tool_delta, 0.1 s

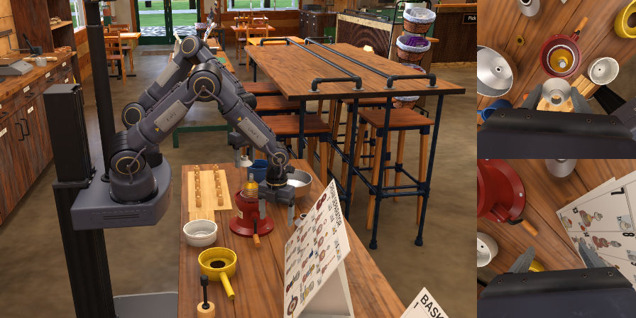R 112 719 1289, 1 100 0, 86 -1 -51, 89. L 13 618 1531, 0 100 0, -80 0 -61, 57. Base. Camera 1602, -1 37 93, 100 2 0

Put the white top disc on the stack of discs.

R500500500 L539508496500501500494 B500500500
